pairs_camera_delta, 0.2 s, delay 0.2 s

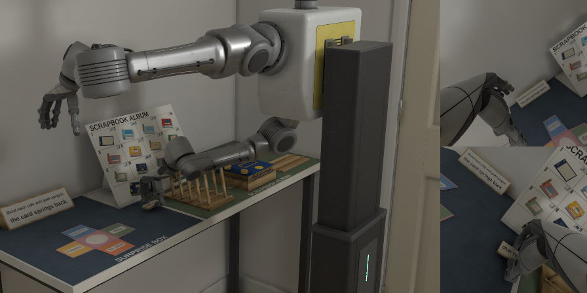R -226 195 1969, -1 96 29, -82 -17 54, 11, tips 17 31 122, 18 71 123, 7 47 77, -11 43 69. L -438 -54 1661, -1 96 29, 79 18 -59, 104, tips 9 10 133, 25 -112 135, 6 -113 135, -11 -113 131. Base. Camera 766, 0 -96 -29

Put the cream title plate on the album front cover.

R: position x=+1 y=-43 z=-11 grip=-11 thumb thumb_x=+0 thumb_y=+7 thumb_z=-2 index index_x=+1 index_y=-7 index_z=-3 middle middle_x=+0 middle_y=+0 middle_z=-4 ring ring_x=+0 ring_y=+0 ring_z=-5 | L: position x=+0 y=+0 z=+0 | base forward=+0 left=+0 turn_left=+0.0
